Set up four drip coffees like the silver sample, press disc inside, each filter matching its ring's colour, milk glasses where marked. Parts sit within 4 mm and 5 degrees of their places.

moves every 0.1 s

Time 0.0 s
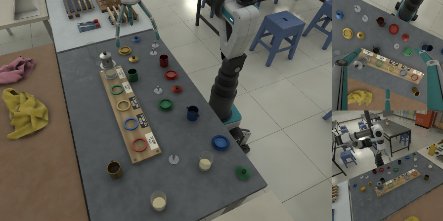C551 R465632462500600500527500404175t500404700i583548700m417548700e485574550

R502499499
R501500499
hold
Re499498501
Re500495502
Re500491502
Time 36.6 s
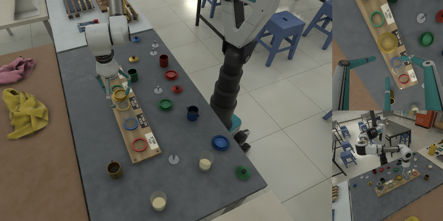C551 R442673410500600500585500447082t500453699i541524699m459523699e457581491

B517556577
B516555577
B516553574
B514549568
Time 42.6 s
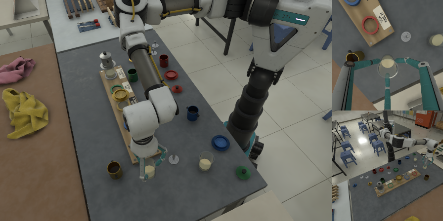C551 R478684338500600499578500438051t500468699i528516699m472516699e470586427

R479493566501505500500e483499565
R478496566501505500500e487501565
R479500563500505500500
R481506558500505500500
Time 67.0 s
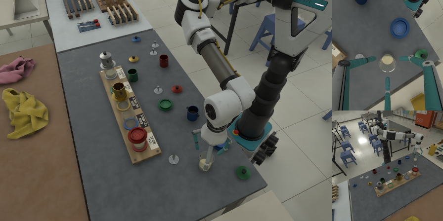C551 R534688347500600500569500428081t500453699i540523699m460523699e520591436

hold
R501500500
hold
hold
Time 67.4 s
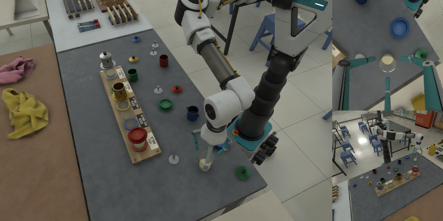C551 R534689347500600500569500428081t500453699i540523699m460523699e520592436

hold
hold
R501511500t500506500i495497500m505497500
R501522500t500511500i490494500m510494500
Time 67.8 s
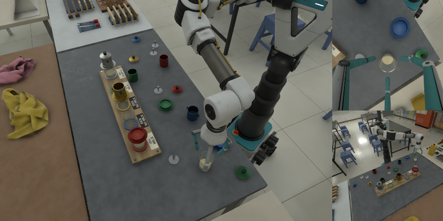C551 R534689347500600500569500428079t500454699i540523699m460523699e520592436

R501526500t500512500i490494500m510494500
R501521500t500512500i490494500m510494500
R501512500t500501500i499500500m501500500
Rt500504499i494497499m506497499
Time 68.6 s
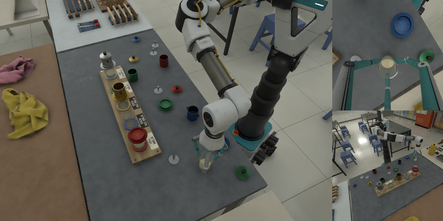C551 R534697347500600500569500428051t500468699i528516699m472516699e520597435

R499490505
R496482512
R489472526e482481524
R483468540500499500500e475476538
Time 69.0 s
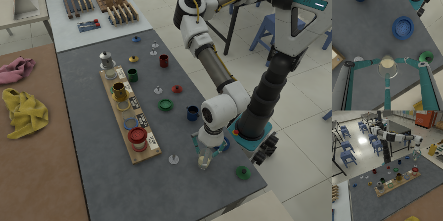C551 R532693350500600500569500428051t500468699i528516699m472516699e518594438

R478467551e471476549
R474468557e471478555
R471471559501499500500e474480559
R469473559501499500500
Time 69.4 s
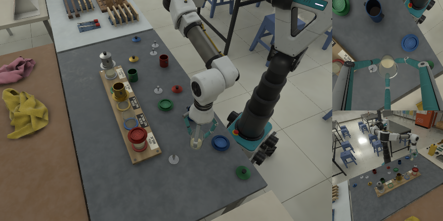C551 R524684367500600499570500428051t500468699i528516699m472516699e509586456

R467475558
R466476557501499500500
R464477557501499500500e487492563
R463478556501498500500e491491560
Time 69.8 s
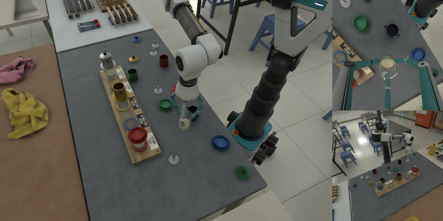C551 R513676386500600500571500429051t500468699i528516699m472516699e503583476

R461480556e494493560
R459481554e497495558
R456482553500499500500e499499556
R455483552e501502552
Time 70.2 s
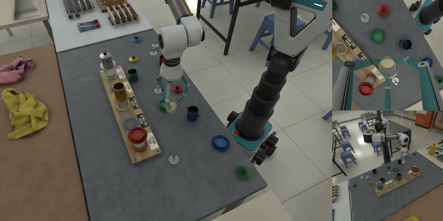C551 R500670404500600500572500430051t500468699i528516699m472516699e502581495

R453484551501499500500e503502549
R451486549501499500500e504504543
R450487547501498501500e505504538
R448489546e505506533
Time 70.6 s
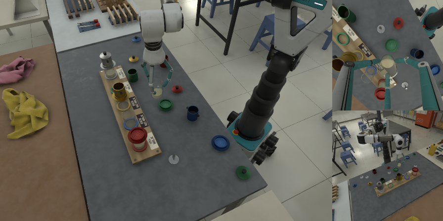C551 R484666421501600500573499431051t500468699i528516699m472516699e503581510

R447491545e505505528
R445493543500499500500e505506524
R443495541500499500500e503504515
R442499540e502505510
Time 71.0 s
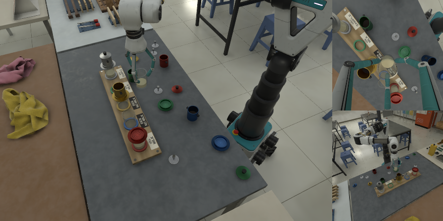C551 R468664433500600500573499432051t500468699i528516699m472516699e505583518

R441503538501499501500e500505502
R441508536e499507497
R442515533500499501500e496508489
R445523530500499501500e495510484
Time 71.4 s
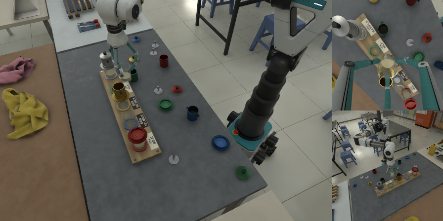C551 R446667447501600500574499433051t500468699i528516699m472516699e505585518

R453536525e494515480
R463545519e494518478
R477547512
R489540505
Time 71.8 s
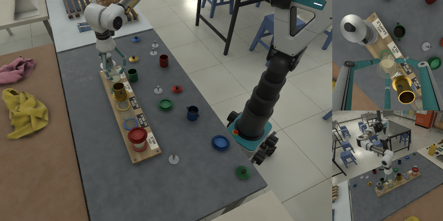C551 R432680454501600500575499434051t500468699i528516699m472516699e503589512

R498527502500499501500
R502515500
R502506500
R502501500500500501500
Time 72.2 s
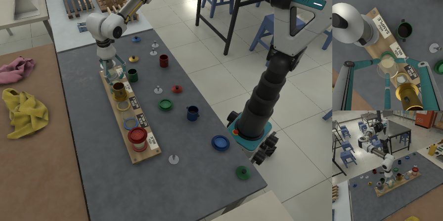C551 R431688455501600500575500434051t500468699i528516699m472516699e502592511

hold
hold
hold
hold
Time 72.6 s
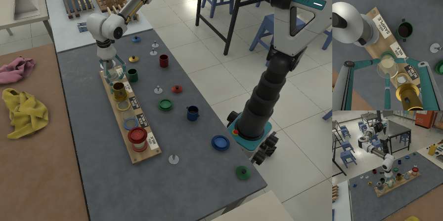C551 R431688455500600500575500434051t500468699i528516699m472516699e502592511

hold
R503497500
hold
hold
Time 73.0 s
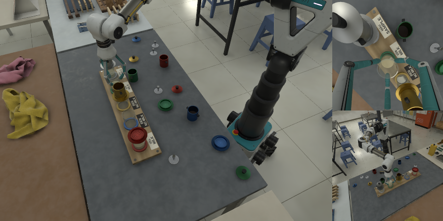C551 R431688455500600500575500434051t500468699i528516699m472516699e502592511

R503497500
hold
Rm513494497
hold
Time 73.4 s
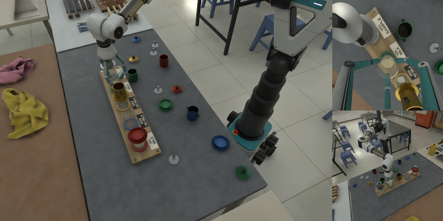C551 R432688455500600500575500434051t500468699i528516699m472516699e502592511

R502498500
R502502500
R502506499
R502510499
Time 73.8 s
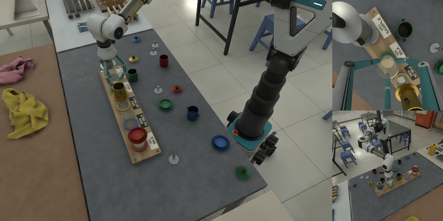C551 R432688455500600500575500434051t500468699i528516699m472516699e502593511

R502511499
R502509500
R502506501
hold
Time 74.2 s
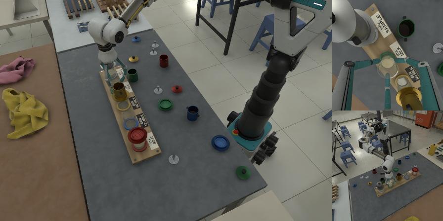C551 R432692454500600500575500434051t500468699i528516699m472516699e502594510

Ri486494497
hold
R502498500
hold
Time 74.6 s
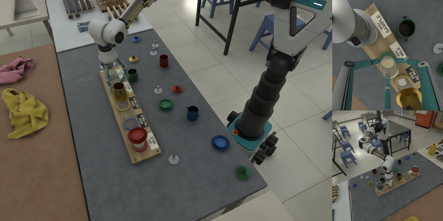C551 R432693454500600500575500434051t500468699i528516699m472516699e502594510

hold
R502499500t500504499i493496498m507497498
Rt500501500i500500501m500500501
Rt500499500i501501500m499500500
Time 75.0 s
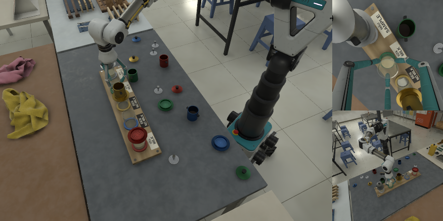C551 R432693454500600500575500434052t500468699i528516699m472516699e502594510

R502498500t500498500i501501500m499501500
R502497500t500498500i501501500m499501500
R502494500t500498500i502501500m498502500
R502485500t500492500i507504500m492504500
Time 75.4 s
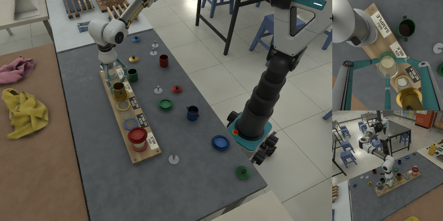C551 R432693454500600500575500434056t500465699i530517700m470517699e502594510

R503475501t500489501i510506500m490506500
R508462503t500491501e502486511
R516454506500499500500m496502500e505484520
R532458514500498500500t500498500e510484537
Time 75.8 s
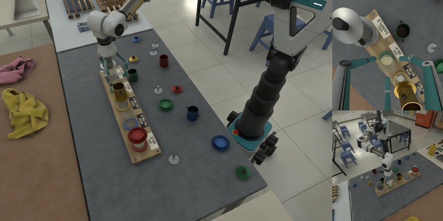C551 R433683455500600500575500434079t500454700i540523700m460523699e503590514

R547467522500497500500i501500500
R559480530500497500500
R563490535500496499500
R563498538500496499500
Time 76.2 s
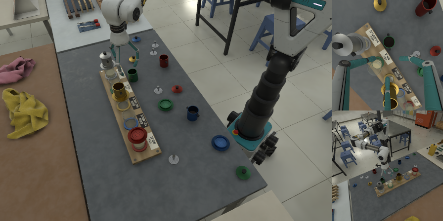C551 R446675461499600500577501436080t500453700i540523699m460523699e509589533

R561503540500496499500
R559508543500496499500
R556511546500496499500
R553513549500496499500
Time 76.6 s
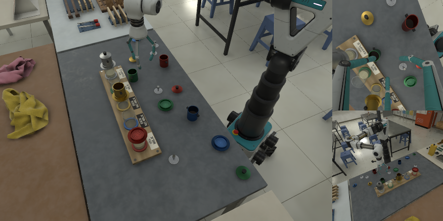C551 R468677476499600500580500440080t500453700i540523699m460523699e521595552

R550515551501496500500
R548518553501496499500e550518548
R544520553501496500500e552519544
R540523553500497499500
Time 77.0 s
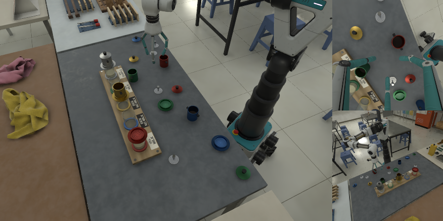C551 R483683493499600500583501444080t500453700i540523699m460523699e537601568

R535526550500497500500
R527526539
R518523526500498500500
R509515513
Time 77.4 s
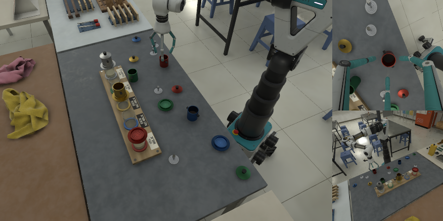C551 R492691506499600500584500446080t500453700i540523699m460523699e551604577

R504508505
hold
hold
hold
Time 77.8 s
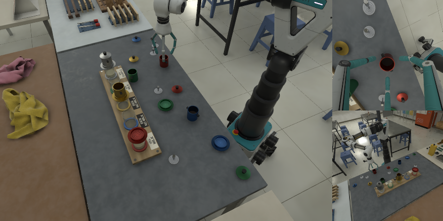C551 R494694508500600500585500447080t500453700i540523699m460523699e552603578

hold
hold
R500499499
hold
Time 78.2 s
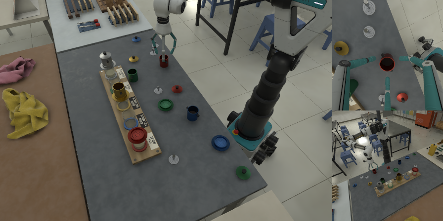C551 R494694508500600500585500447080t500453700i540523699m460523699e552603578

hold
hold
hold
R500515499500502500500t500506500i495497500m505497500e495501497
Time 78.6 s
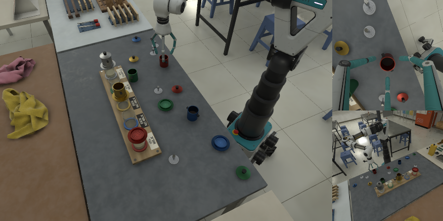C551 R493694508500600500585500447080t500453700i540523699m460523699e552603578

R500530499500504500500t500511500i490495500m510495500e492503495
R500536499t500512500i490494500m510494500
R500529499t500512500i490494500m510494500
R501517500t500512500i490494500m510494500
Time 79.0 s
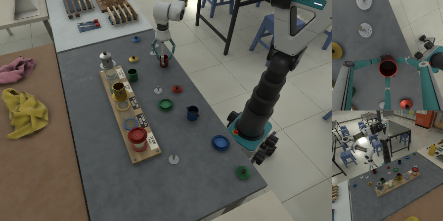C551 R493704508500600500583500444054t500467700i529517700m471517700e549604576

R502508500t500503499i496498499m504498499
Rt500505498i492495498m507496498
Rt500509497i487492496m513493496
Ri486492496
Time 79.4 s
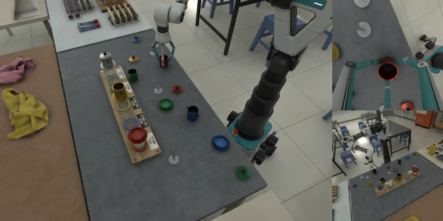C551 R493706508500600500583500444047t500471699i527515699m474515699e548604576

Rt500509498
Ri487493497m513493497
hold
R501494497
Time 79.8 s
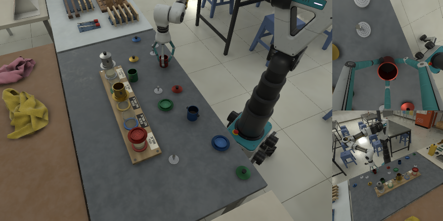C551 R493706508500600500583500444047t500471699i526515699m474514699e548604576

R500485494
R498474482
R494466466
R492464450500501500500
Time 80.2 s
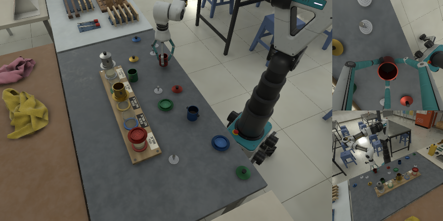C551 R492700503500600500583500444047t500471699i527515699m474514699e546603575

R489466439
R489470434
R489473431
R489475431
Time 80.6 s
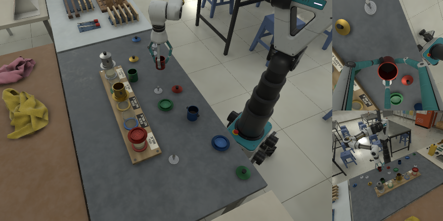C551 R489691486500600500582500443047t500471699i527515699m474514699e531599563

R488476430500501500500
R489478430e457481445
R489479430
R489480430
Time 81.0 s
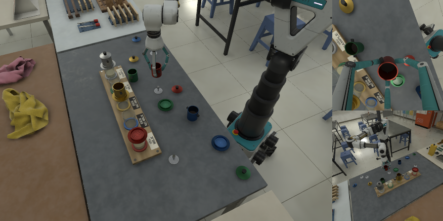C551 R484683461500600500582500442047t500471699i526515699m474514699e516593545

R489482430499501500500
R489483429e474479435
R489483429
R488483429
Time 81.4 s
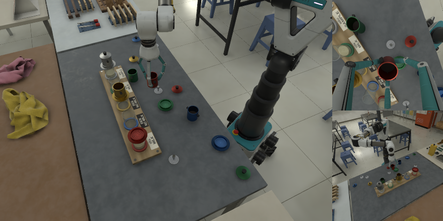C551 R479678438501600500581500442047t500471699i526515699m474514699e506587524

R488483429500501501500
R489486429e490488430
R489487428
R489488428499501501500
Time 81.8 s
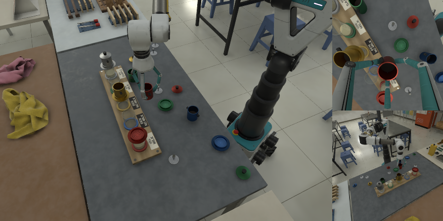C551 R474674415500600501581500441047t500471699i526515699m474514699e502582501

R489489428
R489491428
R488493428e512503422
R489496430
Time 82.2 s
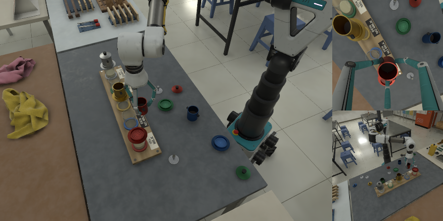C551 R470671395500600500580500440047t500471699i526515699m474514699e503582477

R490500435499501501500
R493505448
R495508465
R498509482
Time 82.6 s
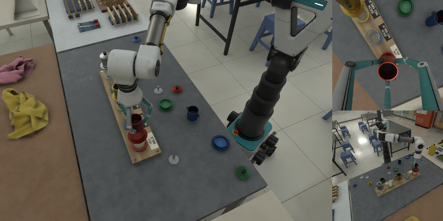C551 R467672374500600500580500440047t500471699i526515699m474514699e509586455

R499506493
R501504499
hold
hold
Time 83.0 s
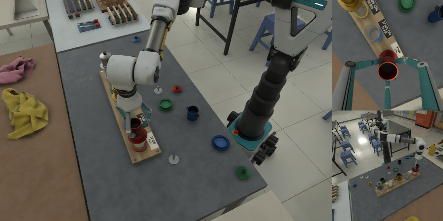C551 R466675371500600499580500440047t500471699i526515699m474514699e510588453

hold
hold
R501498501501500500500i486493496m513494496
R501499501
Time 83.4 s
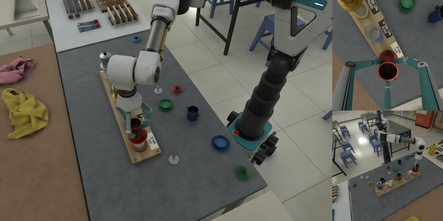C551 R466675371500600499580500440047t500471699i526515699m474514699e510588453

R502504500
R503510500
R503514501
R503515501
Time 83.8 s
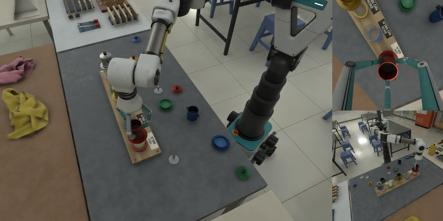C551 R466677372500600500580500440047t500471699i526515699m474515699e510589452

R502512501
R502507500
R502503500
hold
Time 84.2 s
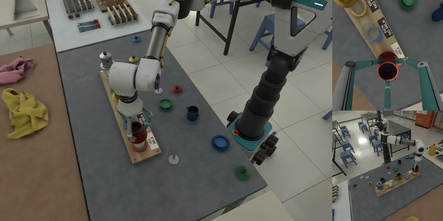C551 R466681372500600500580500440047t500471699i526515699m474515699e510591452

hold
hold
hold
hold
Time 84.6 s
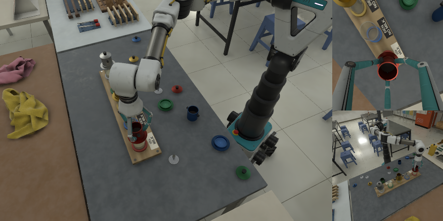C551 R466681372500600500580500440047t500471699i526515699m474515699e510591452

hold
R503499502
hold
hold
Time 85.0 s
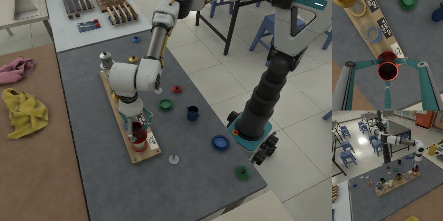C551 R466681372500600500580500440047t500471699i526515699m474515699e510591452

hold
hold
Rt500504499i493496498m507497498
R501500500t500501500i500500501m500500501
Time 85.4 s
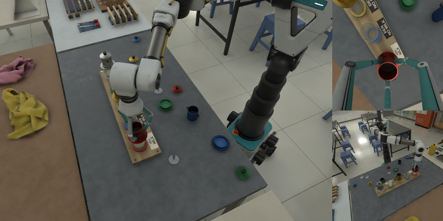C551 R466681372500600500580500440047t500471699i526515699m474515699e510591452

R501499500t500499500i501500500m499500500
Rt500498500i501501500m499501500
R502497500t500497500i501501499m499501499
R502494501t500497500i502501500m498501500
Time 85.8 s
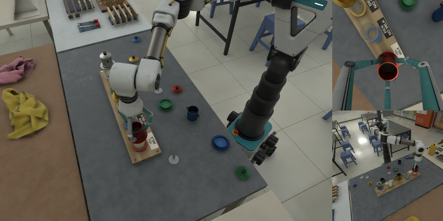C551 R466681372500600500580500440051t500469699i528516699m473516699e510591452

R502485501t500493500i505503500m494503500e501492499
R502475501
R505463499t500496501m496503501
R511457497500501500500t500498501
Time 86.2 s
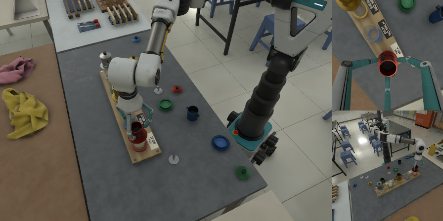C551 R466675372500600500580500440064t500461699i533519699m467519699e510587453

R526461490500503500500i501501500
R542472484500506500500e503483497
R556489477500508500500e505488492
R563504475500509500500e506494489
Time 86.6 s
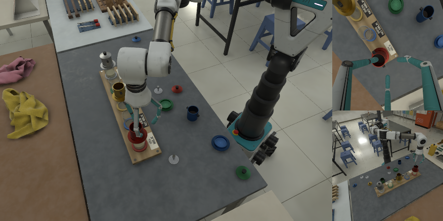C551 R476665367500600500577500436066t500461700i534520699m466520700e510581453

R563519475500508500500e507502485
R559532476500507500500e508510481
R550544480500506500500
R541554484500505499500
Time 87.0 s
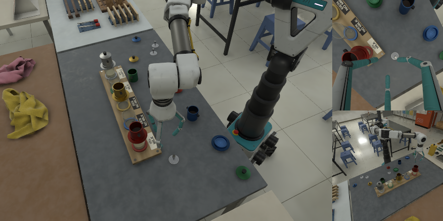C551 R495674359499600500571501429066t500461700i534520699m466520700e513582448

R529560489500504499500
R519562493e507533486
R510553497
R505540499499501500500
